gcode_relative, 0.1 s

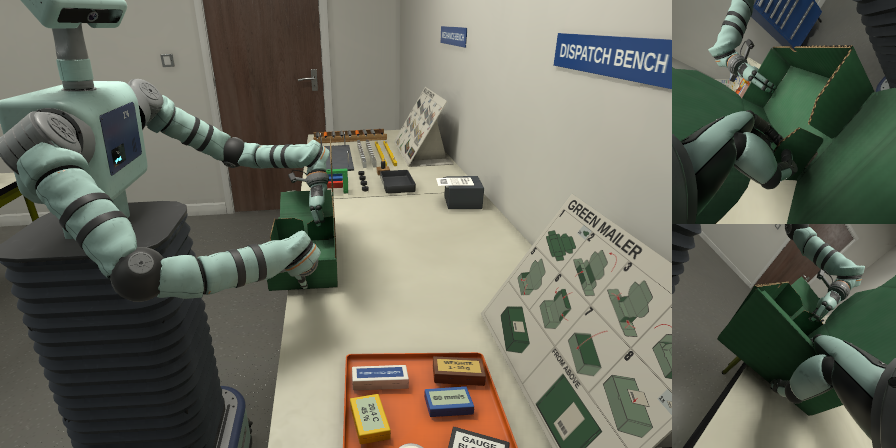R 482 -120 16, 1 22 -98, 8 97 22, 5, tips 12 32 103, 18 48 105, 4 50 104. L 521 127 52, 14 0 -99, 3 100 0, 0, tips 15 -34 90, 16 -46 91, 5 -38 53. Base. Camera 562 -1056 585, 0 91 -41, 100 -2 -5

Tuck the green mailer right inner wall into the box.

T1 G91 G1 X0.2 Y-0.1 Z1.9 A0.0 B0.0 C0.0 S0.0
T1 M100 (index) -0.4 -1.1 -0.8
T2 G91 G1 X0.4 Y-0.2 Z0.3
T2 M100 (thumb) 0.0 2.0 1.0
T2 M100 (index) 0.0 -1.5 0.5
